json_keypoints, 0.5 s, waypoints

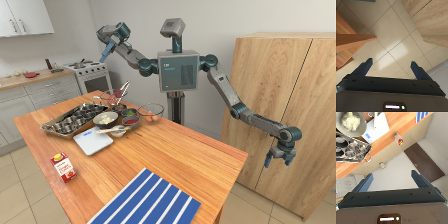R 314 -449 1356, 62 -53 -58, 79 45 42, 110. L 685 464 801, 0 0 -100, 0 100 0, 110. Camera 1231 -158 1504, -87 5 -50, 8 100 -4
{"right": {"points": [239.6, -384.9, 1425.9, 262.6, -478.0, 1328.9, 364.7, -419.1, 1383.6]}, "left": {"points": [684.7, 464.1, 920.8, 684.5, 529.1, 800.8, 684.5, 399.1, 800.8]}}

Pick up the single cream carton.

{"right": {"points": [239.4, -384.9, 1442.6, 262.4, -478.0, 1345.5, 364.5, -419.2, 1400.3]}, "left": {"points": [685.1, 463.8, 936.7, 684.9, 528.9, 816.8, 684.9, 398.9, 816.7]}}
